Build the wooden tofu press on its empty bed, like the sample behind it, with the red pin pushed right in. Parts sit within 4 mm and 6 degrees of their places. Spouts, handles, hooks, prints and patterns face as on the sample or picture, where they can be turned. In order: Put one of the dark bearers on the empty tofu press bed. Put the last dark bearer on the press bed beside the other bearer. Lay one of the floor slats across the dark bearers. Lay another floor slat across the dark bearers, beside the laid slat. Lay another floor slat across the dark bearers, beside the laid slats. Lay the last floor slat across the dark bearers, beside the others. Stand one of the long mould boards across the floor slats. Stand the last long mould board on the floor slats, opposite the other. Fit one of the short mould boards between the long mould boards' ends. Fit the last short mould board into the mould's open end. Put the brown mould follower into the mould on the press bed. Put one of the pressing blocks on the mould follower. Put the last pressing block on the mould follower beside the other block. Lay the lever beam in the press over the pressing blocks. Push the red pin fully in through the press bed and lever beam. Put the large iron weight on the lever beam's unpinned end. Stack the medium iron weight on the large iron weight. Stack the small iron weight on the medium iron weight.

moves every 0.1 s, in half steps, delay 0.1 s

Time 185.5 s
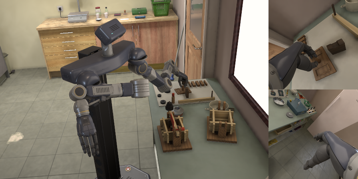C528 R441689478500600500534500406096t515488623i521606624m504606625r487607622l472604602e496651532 L586766746500600500402500482012t515467625i523439625m506439625r490460565l479461559e539723672

L498478500t501487496i499506498m500507497r500500497l501500497
L498460500r500500497
L498450500m499508497l500500497
L498466500t501486495i499507497m499508496r500500497
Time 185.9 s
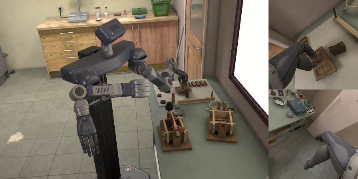C528 R441689478500600500534500406096t515488623i521606624m504606625r487607622l472604602e496651532 L586760746500600500402500482012t515466625i523440625m507439626r491460562l480461556e540722672

Lt501484494m499509496l500500498
Lt501482493i499508497m500510495r500500497l500499498
L498498500
L498492498m500510496r499499498l500499498
